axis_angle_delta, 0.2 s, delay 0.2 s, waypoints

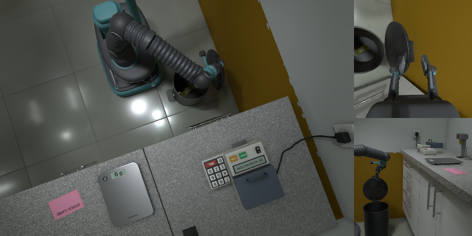R 396 471 660, -33 59 -74, 3 79 61, 40. Camera 634 150 1733, -5 3 -100, 34 94 1

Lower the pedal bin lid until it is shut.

position: -0.2 0.7 -0.7; rotation: 0.96 0.25 -0.12 0.3
